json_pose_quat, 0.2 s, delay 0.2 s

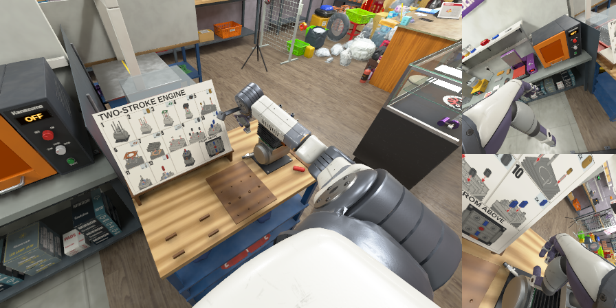R 543 -556 168, -19 -20 -96, 93 -35 -11, 11, tips 18 29 107, 17 66 108, 7 44 74, -10 40 66, -22 39 60. L 396 467 514, 0 -17 -99, -100 -1 0, 96, tips 15 12 123, 21 -106 124, 4 -106 125, -13 -107 122, -28 -104 102. Base. Head -44 47. Camera 108 -55 725, 49 -48 -73, -70 -72 0
{"right": {"position": [0.543, -0.556, 0.168], "rotation": [0.026, 0.812, 0.567, -0.136], "gripper": 0.011, "thumb": [0.018, 0.029, 0.107], "index": [0.017, 0.066, 0.108], "middle": [0.007, 0.044, 0.074], "ring": [-0.010, 0.040, 0.066], "little": [-0.022, 0.039, 0.060]}, "left": {"position": [0.396, 0.467, 0.514], "rotation": [0.061, 0.706, -0.702, 0.061], "gripper": 0.096, "thumb": [0.015, 0.012, 0.123], "index": [0.021, -0.106, 0.124], "middle": [0.004, -0.106, 0.125], "ring": [-0.013, -0.107, 0.122], "little": [-0.028, -0.104, 0.102]}, "base": [0.000, 0.000, 0.000], "head": [-0.770, 0.819]}

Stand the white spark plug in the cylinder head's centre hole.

{"right": {"position": [0.529, -0.555, 0.096], "rotation": [0.030, 0.821, 0.549, -0.155], "index": [0.018, 0.065, 0.108], "middle": [0.007, 0.044, 0.073], "little": [-0.021, 0.040, 0.060]}, "left": {"rotation": [0.061, 0.706, -0.702, 0.062]}}
